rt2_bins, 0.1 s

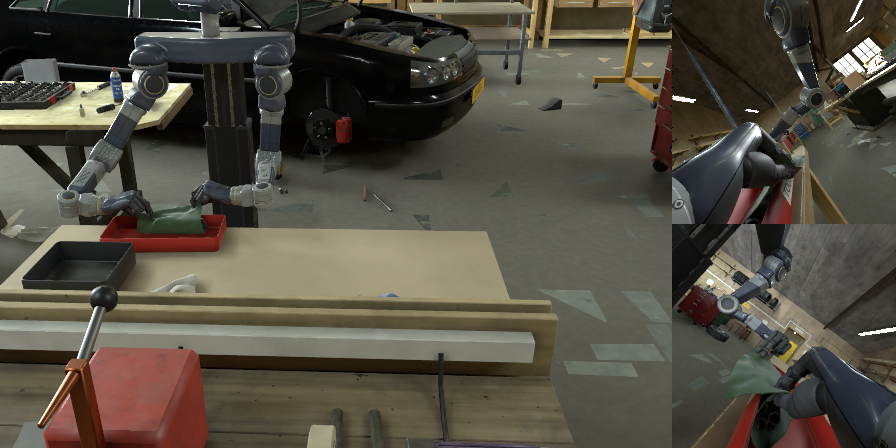R 395 -167 883, -15 70 -70, -15 68 72, 0, tips 14 38 125, 21 49 125, 7 49 126, -10 41 57, -22 41 52. L 319 -32 892, -6 -77 -64, 4 64 -77, 0, tips 14 -41 126, 24 -49 125, 6 -48 126, -10 -43 56, -22 -42 51. Base. Camera 2271 531 1744, -90 -5 -43, -5 100 -1

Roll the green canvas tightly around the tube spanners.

0 129 127 128 128 128 128 255 128 128 128 128 128 128 128 128 128 127 128 128 128 128 128 128 128 128 128 128 128 255 128 128 128 128 128 128 128 128 128 128 128 128 128 128 128 128 128 128
